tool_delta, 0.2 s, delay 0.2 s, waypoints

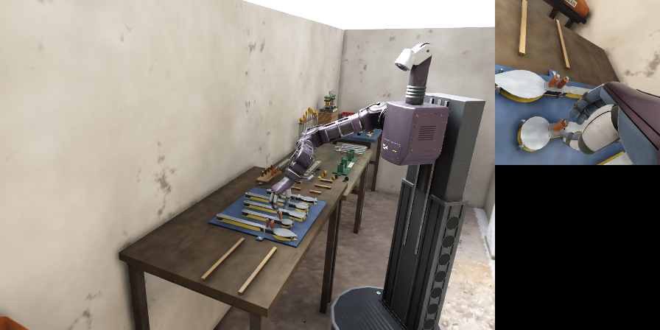R 135 567 1165, 0 100 0, -92 0 -38, 20, tips 12 23 104, 20 56 105, 5 56 105, -8 36 50, -18 34 46. Base. Camera 1462, 0 32 95, 100 -1 0

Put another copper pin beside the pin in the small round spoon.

R417475487500501500499t499499500i500499500m501500500r500498504l500500502 B500500500
